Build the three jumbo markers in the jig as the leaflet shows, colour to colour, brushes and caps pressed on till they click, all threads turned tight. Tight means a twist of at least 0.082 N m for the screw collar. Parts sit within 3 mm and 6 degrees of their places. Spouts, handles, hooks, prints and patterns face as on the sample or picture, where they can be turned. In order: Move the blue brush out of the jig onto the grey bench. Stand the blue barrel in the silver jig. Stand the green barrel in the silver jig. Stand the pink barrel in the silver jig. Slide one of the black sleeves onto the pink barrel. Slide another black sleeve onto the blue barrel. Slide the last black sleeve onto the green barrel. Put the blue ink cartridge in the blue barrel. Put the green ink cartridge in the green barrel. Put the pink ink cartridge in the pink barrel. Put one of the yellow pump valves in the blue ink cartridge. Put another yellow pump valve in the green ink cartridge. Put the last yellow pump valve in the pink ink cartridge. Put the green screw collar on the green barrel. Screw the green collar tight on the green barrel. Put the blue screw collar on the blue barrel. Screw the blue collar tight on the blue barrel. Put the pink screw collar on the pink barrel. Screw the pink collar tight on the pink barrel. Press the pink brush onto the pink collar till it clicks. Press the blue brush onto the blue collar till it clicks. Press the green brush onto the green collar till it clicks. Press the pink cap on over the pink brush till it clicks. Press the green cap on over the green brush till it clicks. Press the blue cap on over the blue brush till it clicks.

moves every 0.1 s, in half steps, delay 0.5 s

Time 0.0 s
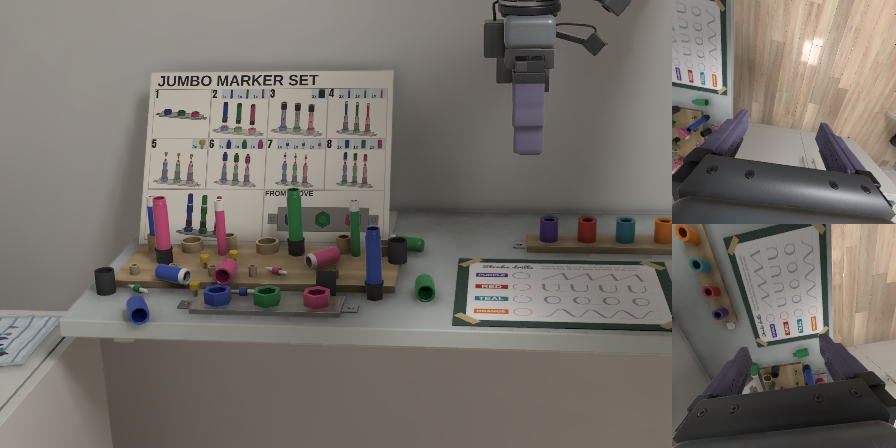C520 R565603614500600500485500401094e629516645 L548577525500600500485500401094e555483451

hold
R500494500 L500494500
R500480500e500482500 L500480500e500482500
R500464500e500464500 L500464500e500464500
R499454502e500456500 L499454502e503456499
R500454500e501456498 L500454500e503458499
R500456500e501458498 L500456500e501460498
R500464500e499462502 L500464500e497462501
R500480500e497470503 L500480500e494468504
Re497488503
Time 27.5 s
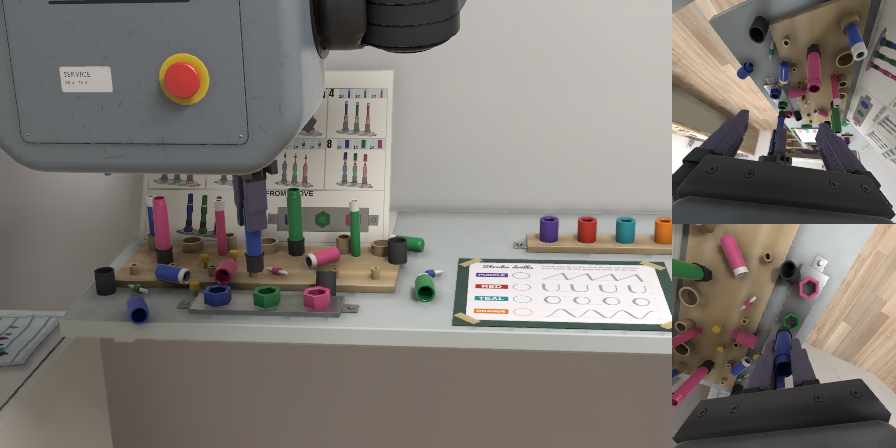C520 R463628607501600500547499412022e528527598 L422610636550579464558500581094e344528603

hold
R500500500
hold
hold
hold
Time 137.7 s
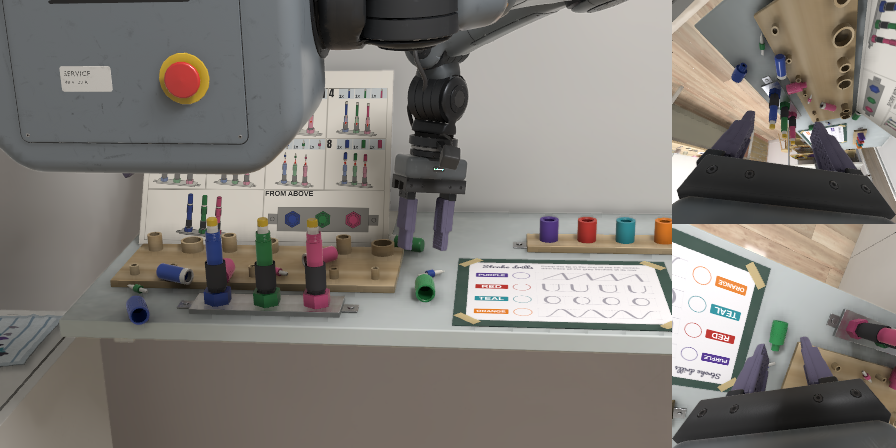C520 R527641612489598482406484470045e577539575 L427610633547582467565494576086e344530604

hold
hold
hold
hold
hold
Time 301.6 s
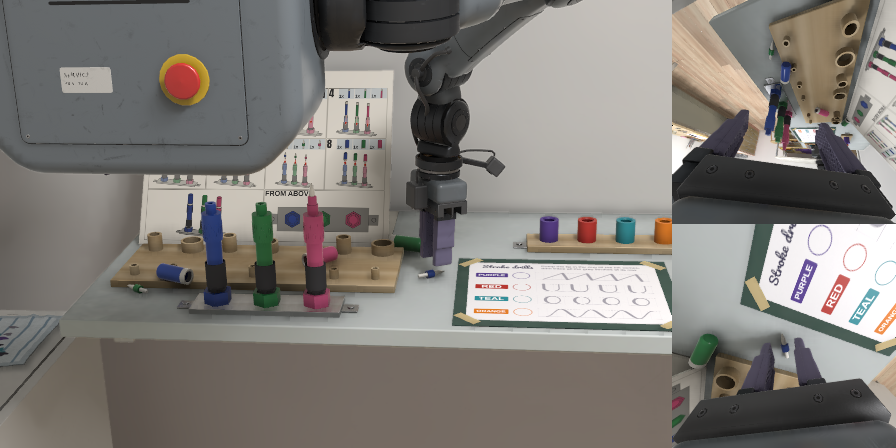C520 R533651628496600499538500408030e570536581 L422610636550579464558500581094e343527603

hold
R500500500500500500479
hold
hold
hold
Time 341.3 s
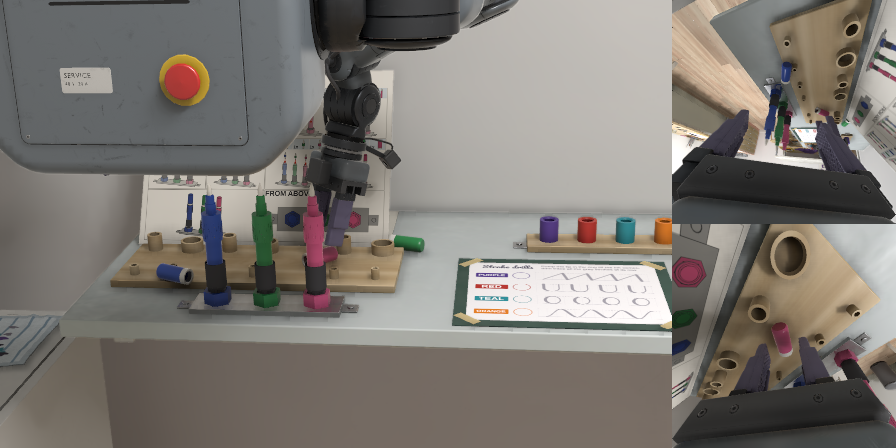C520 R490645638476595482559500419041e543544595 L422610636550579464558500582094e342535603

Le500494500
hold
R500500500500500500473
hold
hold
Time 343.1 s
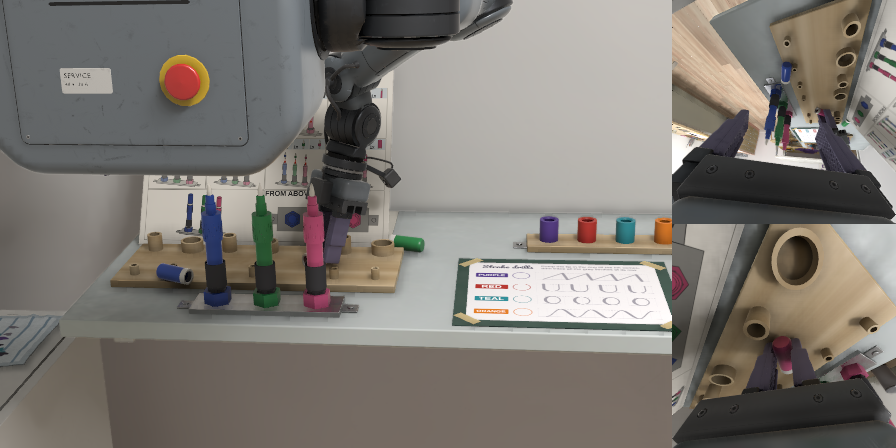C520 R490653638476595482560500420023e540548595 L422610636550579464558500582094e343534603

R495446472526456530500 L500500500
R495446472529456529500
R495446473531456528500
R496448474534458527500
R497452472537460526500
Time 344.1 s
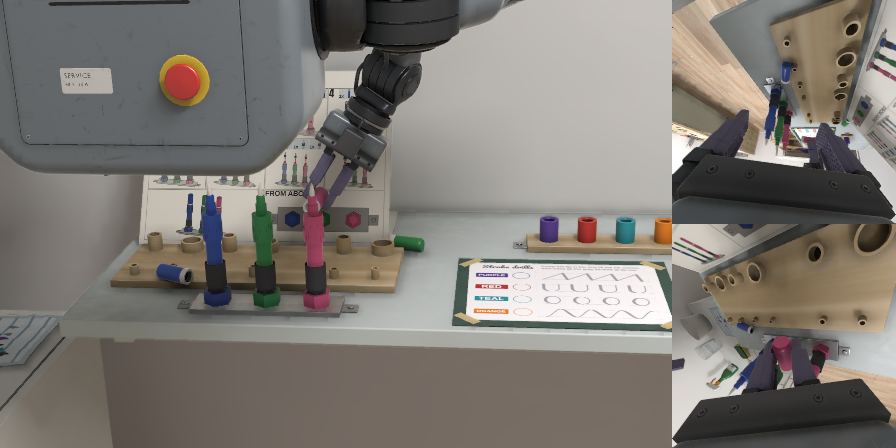C520 R488624626444583495583555487023e573534578 L422610636550579464558500582094e343534603

R497456472545470521500
R497462472548470520500
R498474471548472520500
R498484471548474520500
R498490471551476519500
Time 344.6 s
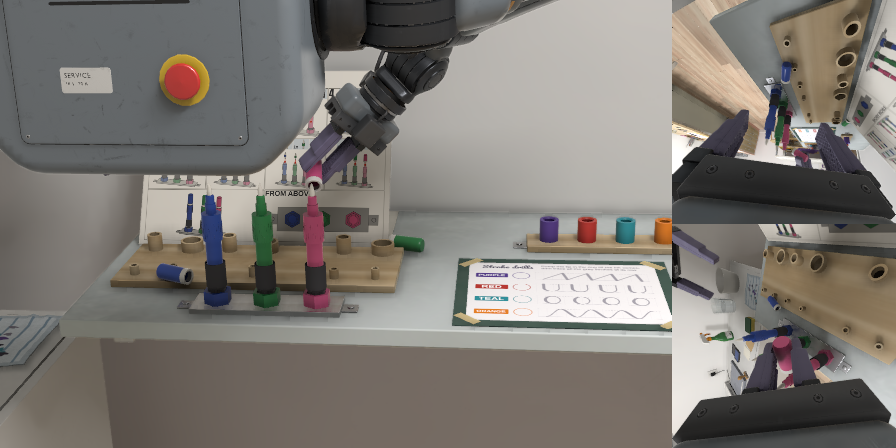C520 R487611618428569502564566539023e585532564 L422610636550579464558500582094e343534603

R497496472553478518500
R498498471553480518500e512514468
R499498473552484517500
R500498480542488513500
R500500485529492509500
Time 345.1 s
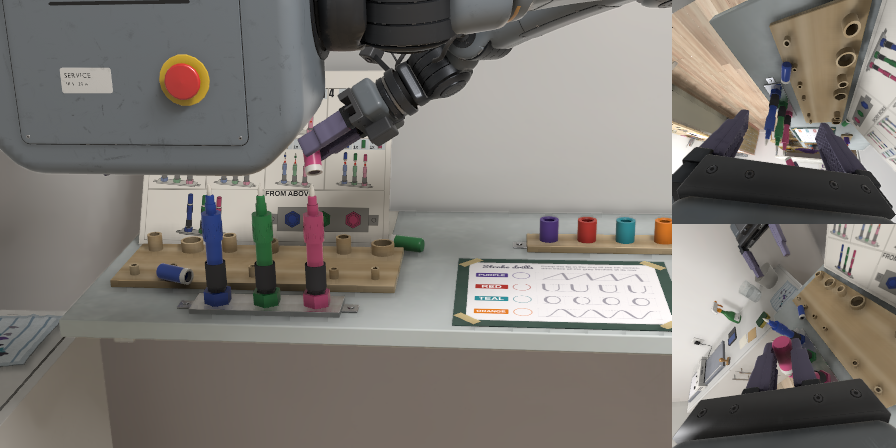C520 R487601610414551508536547580023e593535551 L422610636550579464558500582094e343534603

R501498494514496504500
hold
R500500500
R500500500500500500500
hold
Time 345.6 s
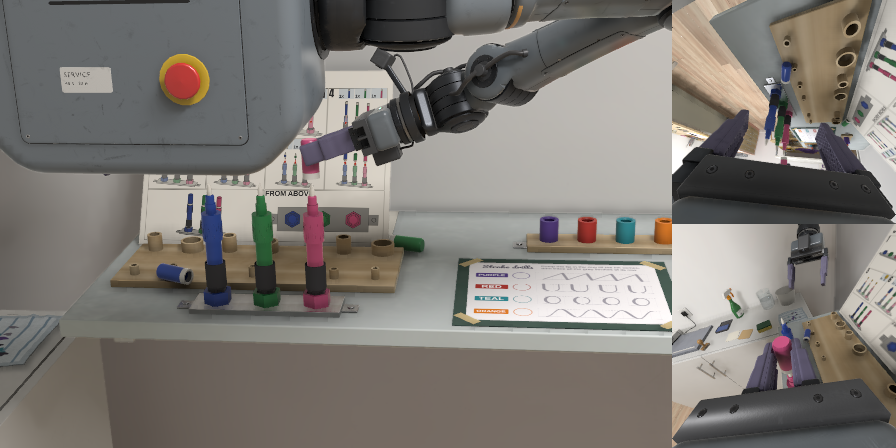C520 R486601603406532513516507598023e597540542 L422610636550579464558500582094e343534603

R500500500
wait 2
R500510500503500499500
R499520497504500500500
R499530497
R500536500
R500532500
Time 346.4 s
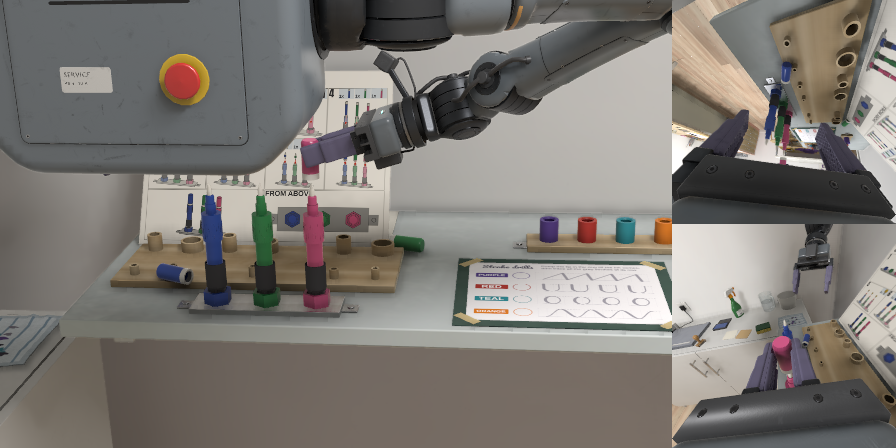C520 R486600602405529513514501599023e597540541 L422610636550579464558500582094e343534603

R500526500
R500520500
R500516500
hold
hold
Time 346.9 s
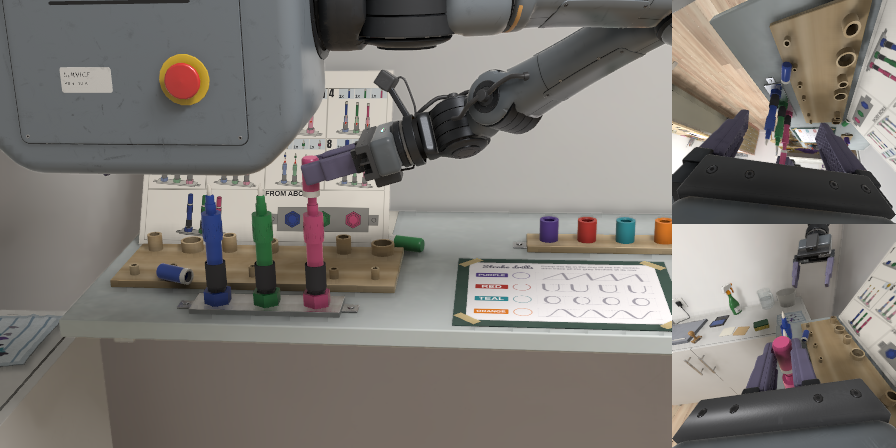C520 R486607602405529514514499599023e596543543 L422610636550579464558500582094e343534603

R500500500
hold
hold
R500508500
R500516500
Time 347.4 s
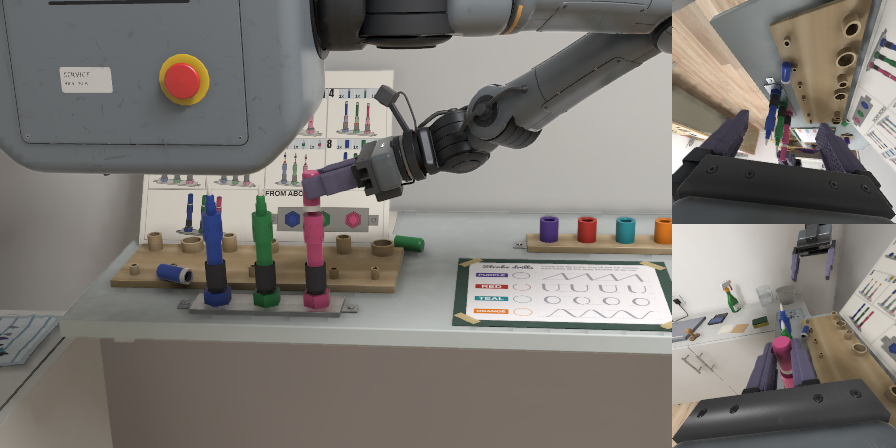C520 R486612602405529514514499599023e595545545 L422610636550579464558500582094e343534603

R499520497499500497500
R502522496498502495500
R503528495499502493500
R503534493497500492500e499516497
R503534493e498516499
R502526492496502494500e499504502
R503520495496502494490e498500504
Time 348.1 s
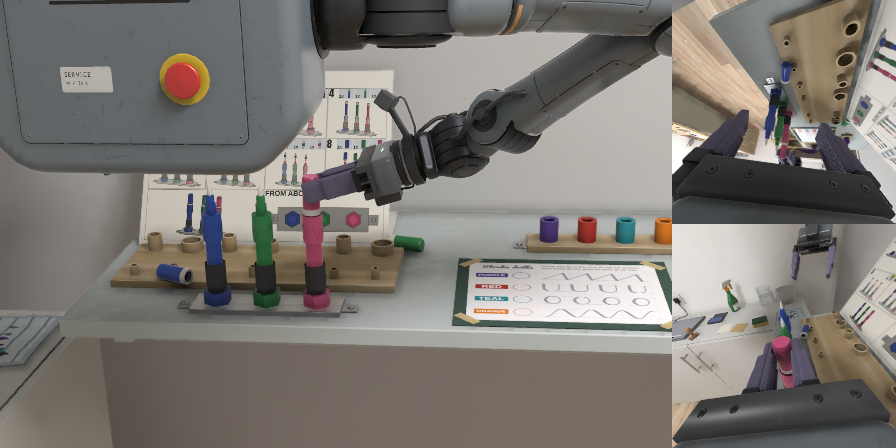C520 R486613602405529514514499599023e595546546 L422610636550579464558500582094e343534603

hold
hold
hold
hold
hold
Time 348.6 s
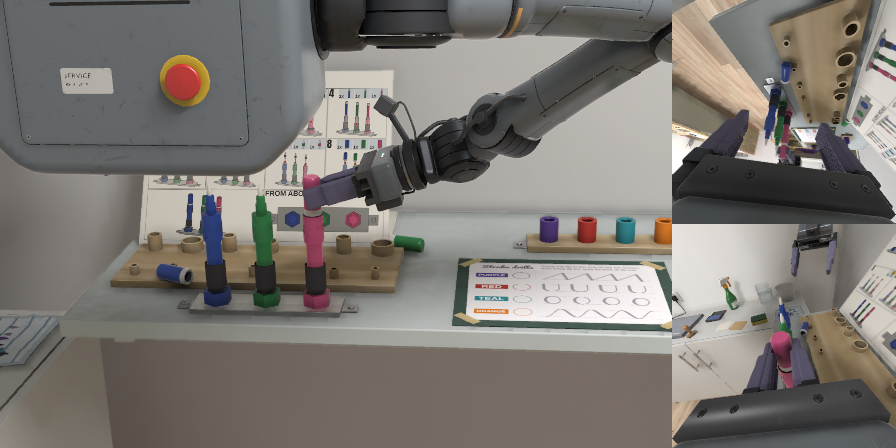C520 R486615602406530514514499599022e595548545 L422610636550579464558500582094e343534603

R501526494
R501530494
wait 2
R503524495496500494500
R502516496497500497500
R499508497
R498502499498502499516
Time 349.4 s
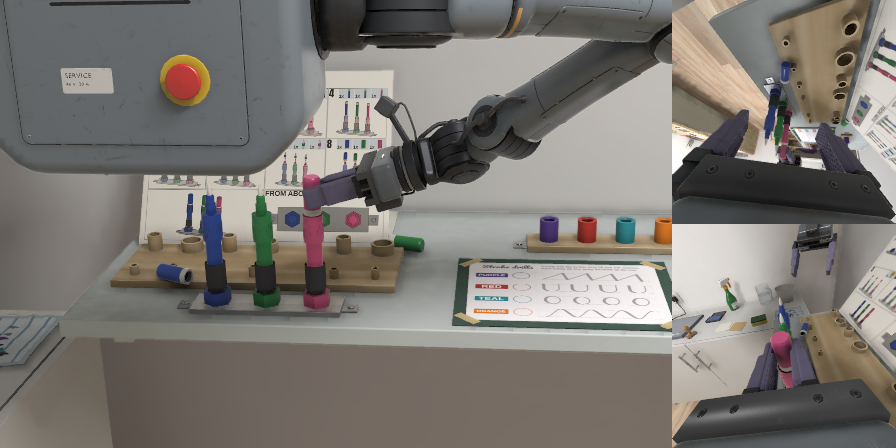C520 R486615602405529514514498599022e595548545 L422610636550579464558500582094e343534603

R500500500
hold
hold
hold
hold
hold
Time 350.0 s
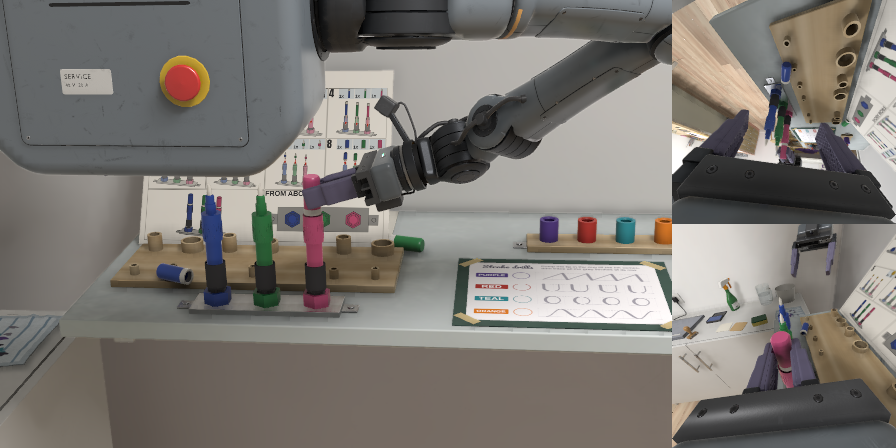C520 R486615602405528514515499599022e595548545 L422610636550579464558500582094e343534603

hold
R497478501502500514500
R496456500503500528500
R497450501503500532500
R497452501504500530500
R500470500504500520500
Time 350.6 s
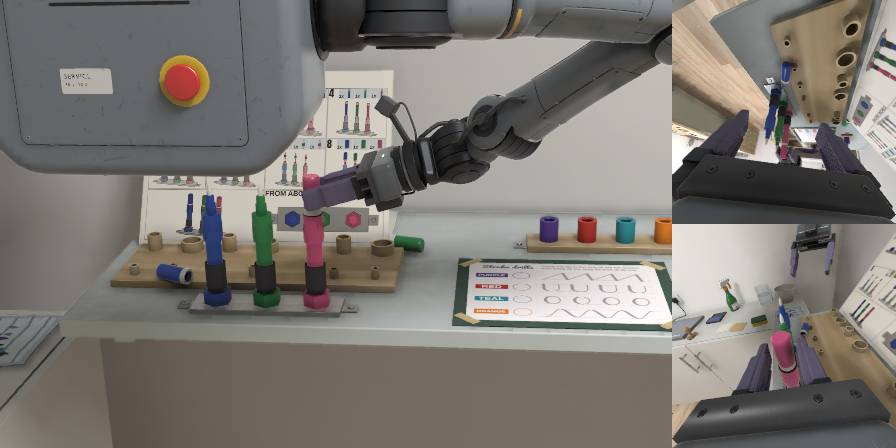C520 R486615602405529514515499599038e595548545 L422610636550579464558500582094e342534603

R500490500501500507500
hold
R500502500500500500462
R500502500
hold
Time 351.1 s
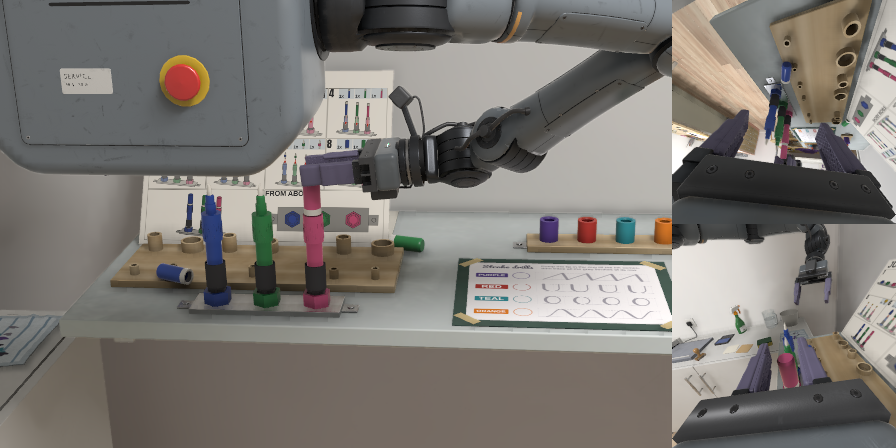C520 R485605602401507515515500599038e595552542 L422610636550579464558500582094e343534603

hold
hold
hold
hold
hold
hold
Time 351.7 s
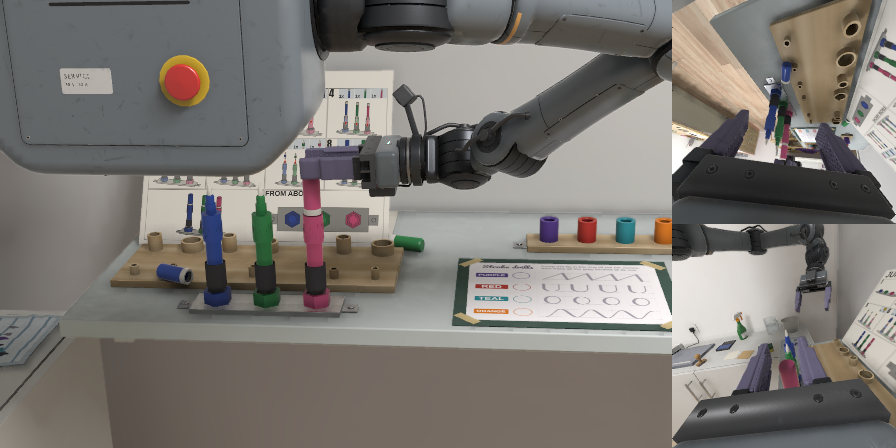C520 R485603602401504515515500599038e595552542 L422610636550579464558500582094e343534603

R500506500
R501512498499500497500
R502516496
R502522496500500496500
R502528496498500495500
R503532495494500493500
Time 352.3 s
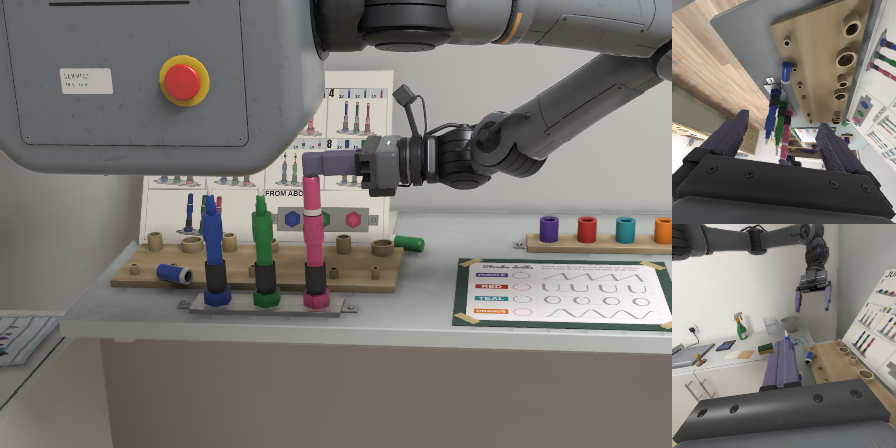C520 R485604602401504515515500599000e595552542 L422610636550579464558500582094e343534603

R502534492
hold
hold
R503532493495502491500
hold
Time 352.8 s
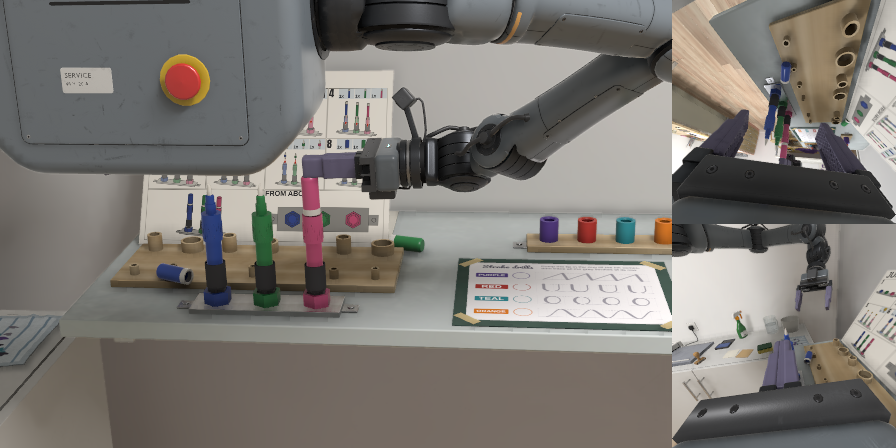C520 R485605602401504514514498599000e595553543 L422610636550579464558500582094e343534603

hold
R501522494494500493500
R502512496495500496500
R501500498
R500492500496502498500
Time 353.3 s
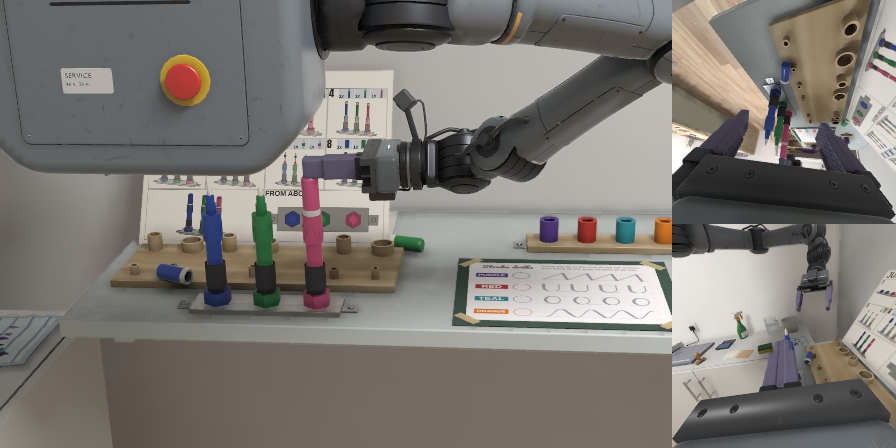C520 R485605602401503514514498599000e595553543 L422610636550579464558500582094e343534603

R499492502500500500500
R499496502
hold
hold
hold
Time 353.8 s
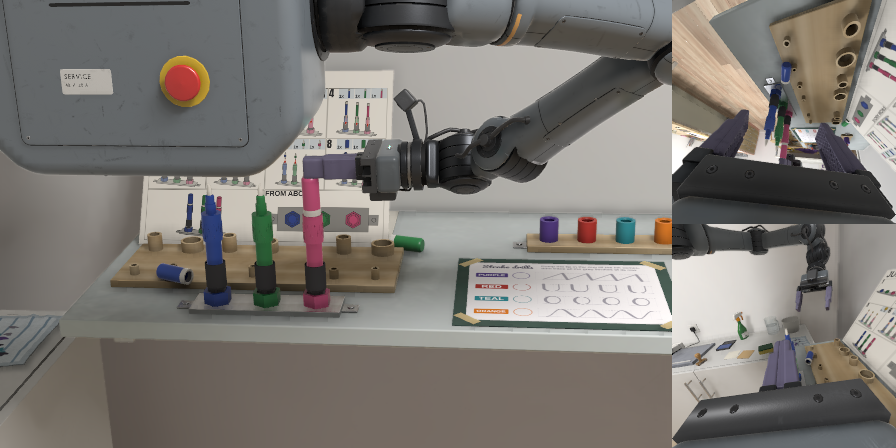C520 R486605602401503514514500599000e595553542 L422611636550579464558500582094e343534603

R507490510499502497500
R517486525496504494500
R537504550495506487500e501480507
R551526572495508482500e494484522
R555542580495510482500e491490529
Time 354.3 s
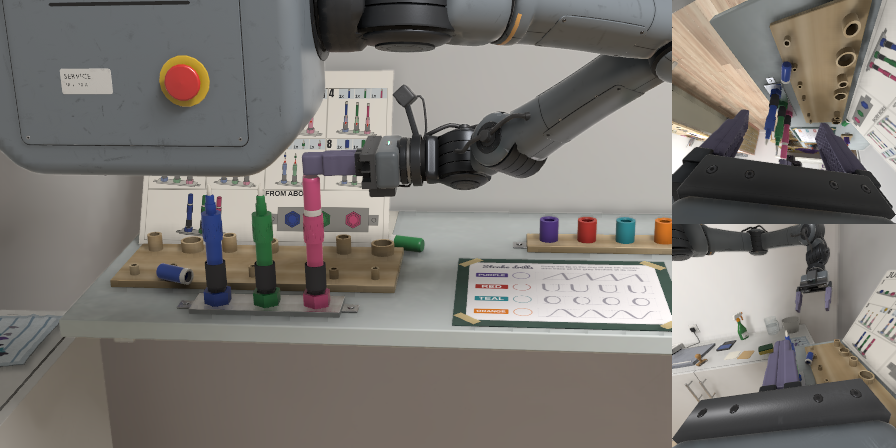C520 R485604602401503514514500599000e595553542 L422610636550579464558500582094e342534603

R554554580493510481500e488500532
R552562574495510482500
R549566571495512482500
R548570568495512482500
R550572569497512483536
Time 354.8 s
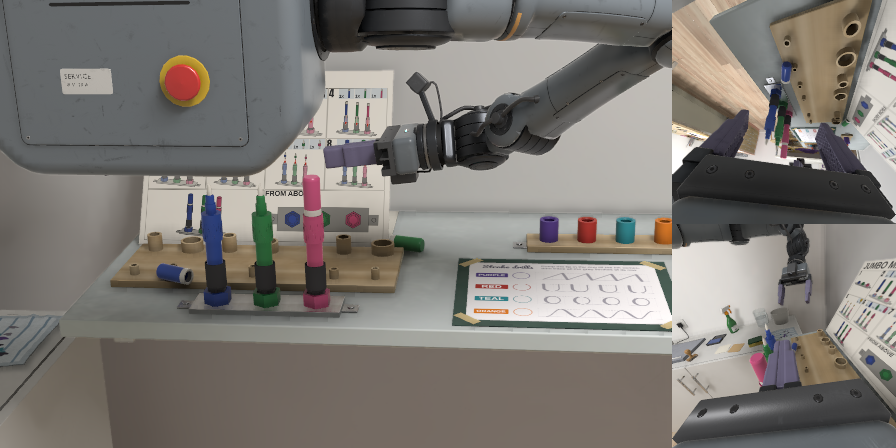C520 R494606615403514519520502598000e595549543 L422610636550579464558500582094e342534603

R549572566496512485500
R549572566496512485500
R548570568498512486500
R547566566498512486500
R538552552497510488500
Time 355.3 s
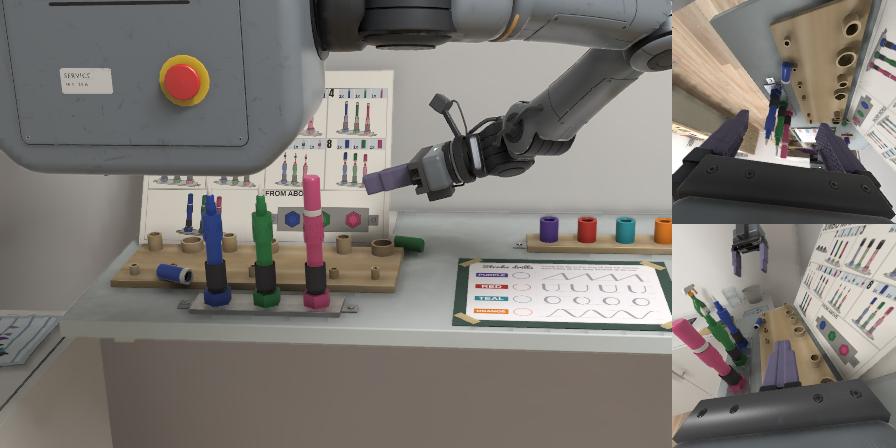C520 R509624635409531528530503595000e590552553 L422610636550579464558500582094e343534603

R525536536500508491500
R514520517500506496500
hold
hold
hold
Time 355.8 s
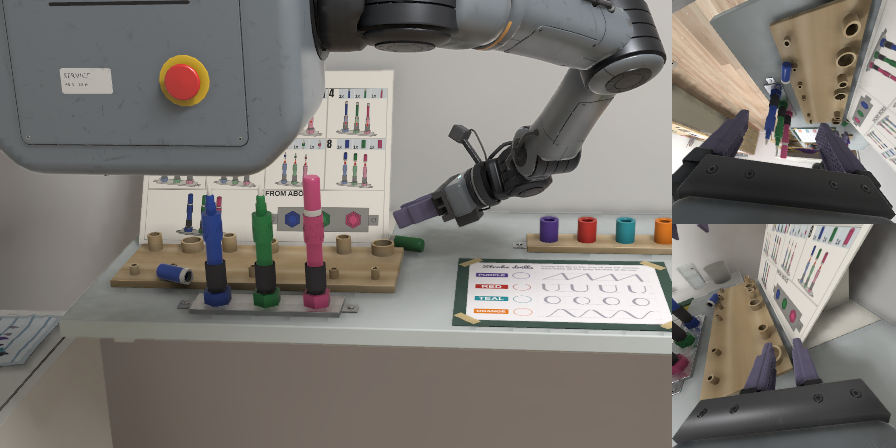C520 R522643653418544536540501592033e581560564 L422610636550579464558500582094e343534603

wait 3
R497508501500498500500
R497518503502498501500
R497524501502498501500
R498528499
R500524500
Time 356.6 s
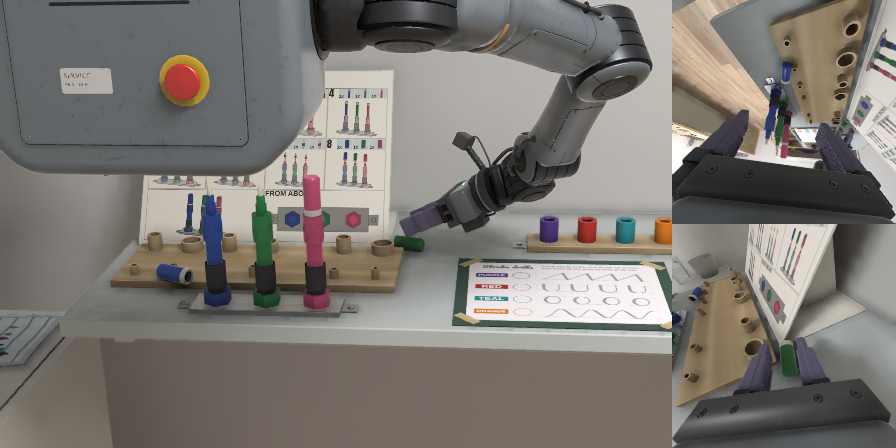C520 R525646657420546538543500590036e578563567 L422610636550579464558500582094e343534603

R500520500
hold
R500504500
hold
hold
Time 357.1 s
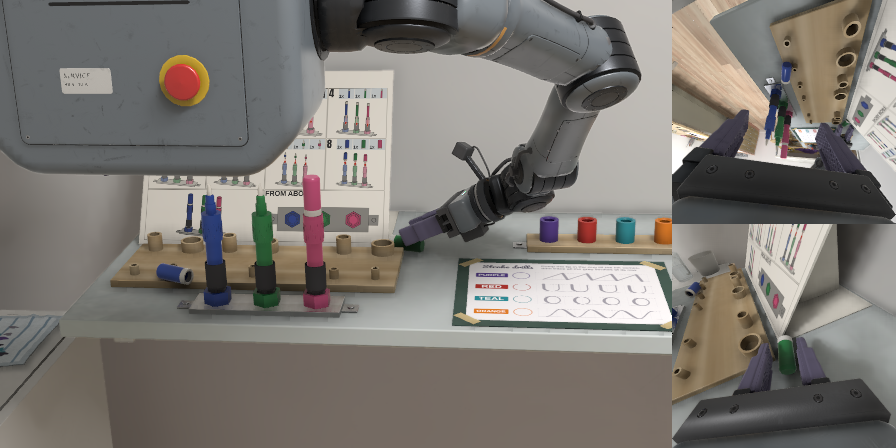C520 R524651657419546537542500591036e575567568 L422610636550579464558500582094e343534603

R500502500500500500479
hold
hold
hold
hold
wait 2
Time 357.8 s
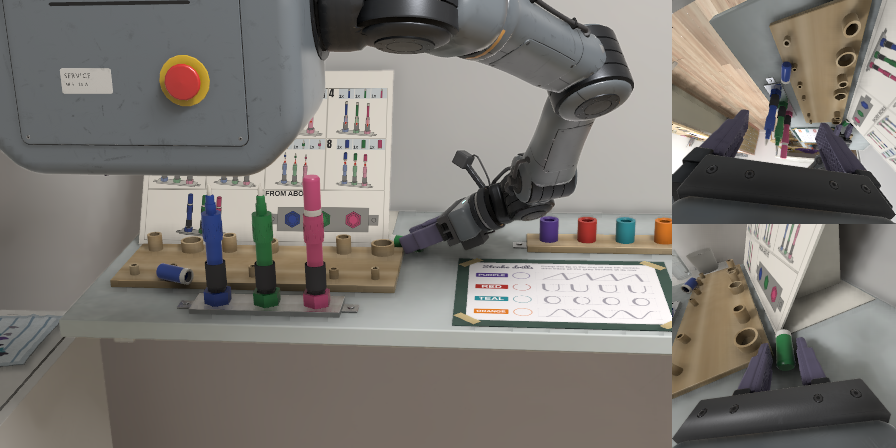C520 R524654657419546537542500591036e573569569 L422610636550579464558500582094e343534603

hold
R500480500500500500490
R496458498496502498500
R486438487480508500500
R468428470460512501500
R457430460449518501500
R454434457445522501500
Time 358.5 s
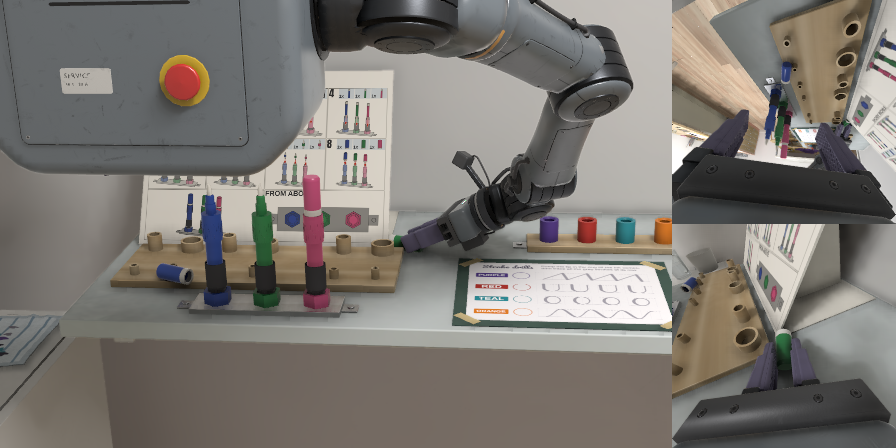C520 R524654657419546537542500591022e573569569 L422610636550579464558500582094e343534603

R453436454443524500500e517440497
R452436456442526497500
R452436456444528496500
R452436456445528495500
R453436454446530493500
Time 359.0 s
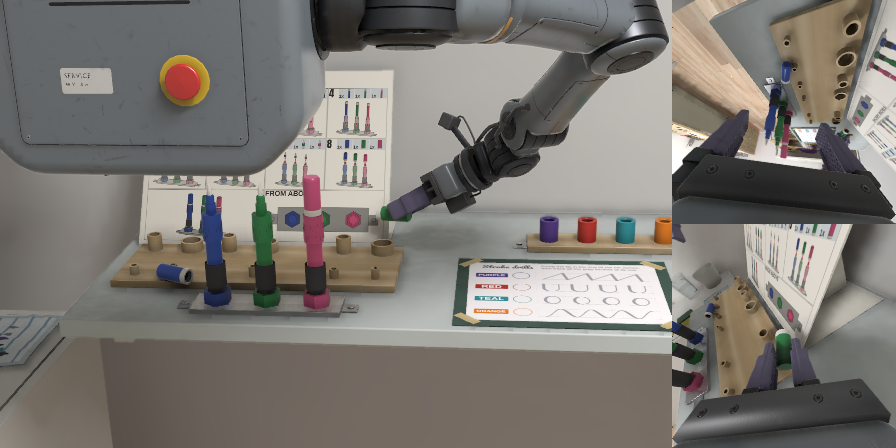C520 R519639653422553533549518586022e583553565 L422610636550579464558500582094e343534603

R452434456447532491500
R452434456448534489500
R452436456450534488500
R452438456450536488500
R450444455451538486500
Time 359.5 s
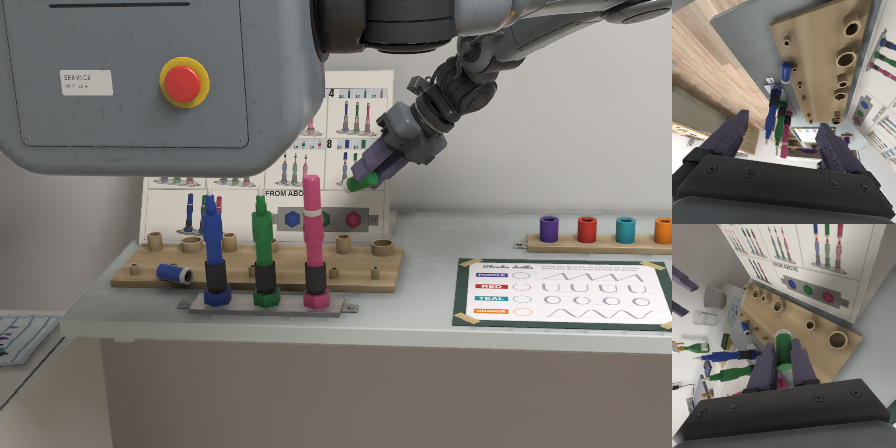C520 R506621640430569519567555550022e586539564 L422610636550579464558500582094e342535603

R452460456453538483500e461466537
R453480454454538481500
R453500454456540480500
R453514454456540480500
R455522455457540478500
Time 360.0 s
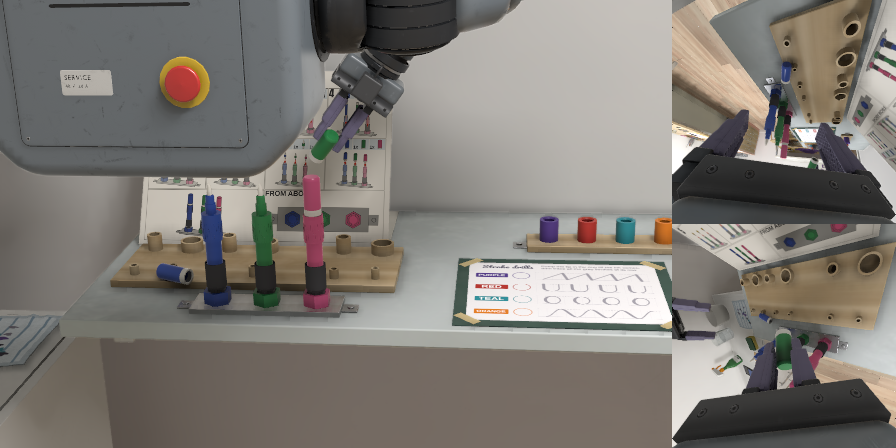C520 R492602626442582501581558490022e581529569 L422610636550579464558500582094e342535603

R456522458463538476500
R465516466472530480500
R476510476481520485500
R488506488490510493500
R497502497496504498500
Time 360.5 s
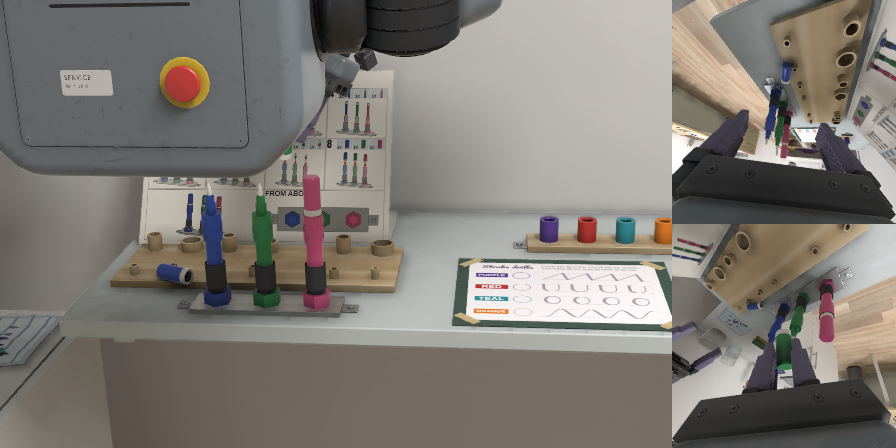C520 R479598613455588484575527440022e569525580 L422610636550579464558500582094e343535603

hold
hold
hold
hold
R500500500
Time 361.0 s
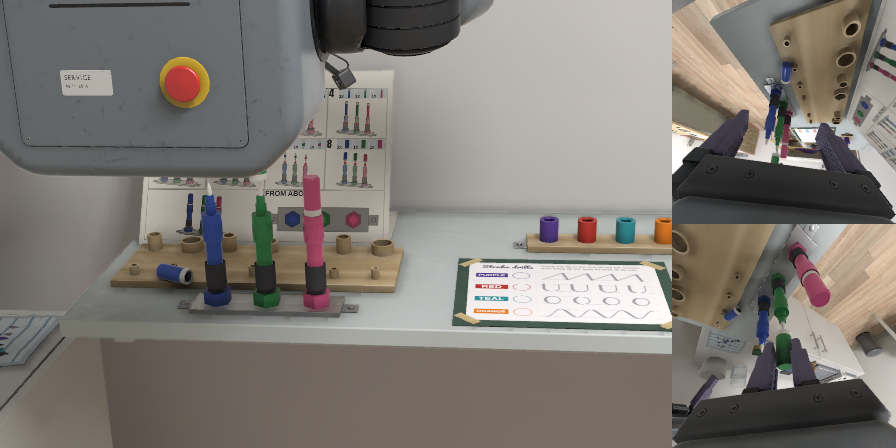C520 R470601605464589472561500421022e559527588 L422610636550579464558500582094e343535603

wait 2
R501506498501500503500
R501516498503500503500
R501528498
R498536499
R498534499
R500526500
R502520501e499502502
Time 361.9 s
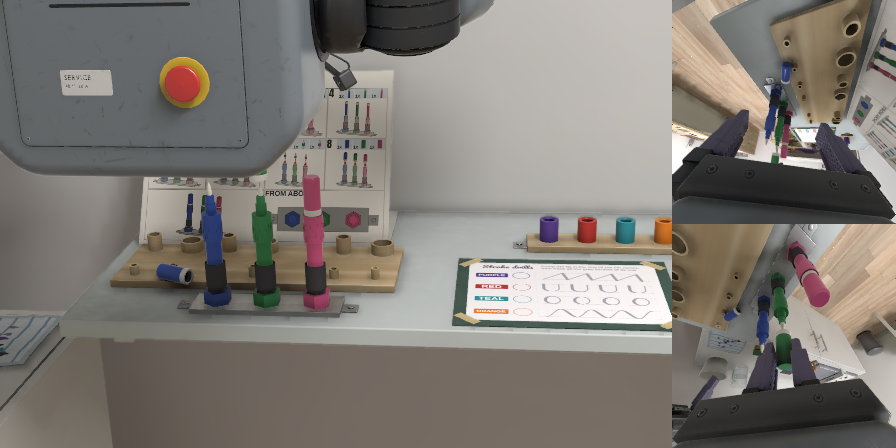C520 R470602605463589472560500420022e560528587 L422610636550579464558500582094e342535603

R500516500
hold
R500502500
hold
hold
